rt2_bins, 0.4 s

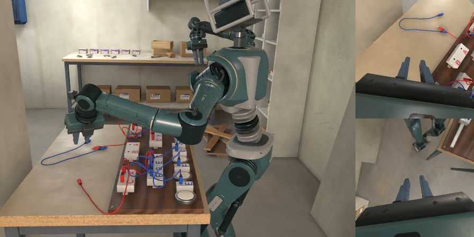R 343 -347 1158, -25 12 -96, 44 90 -1, 26. L 370 564 1015, 48 -30 -82, -52 -85 0, 26. Base. Camera -364 1332 1432, 42 -85 -31, -89 -45 3

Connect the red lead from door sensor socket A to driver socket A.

0 128 128 128 128 128 128 194 123 149 76 107 95 117 194 128 128 128
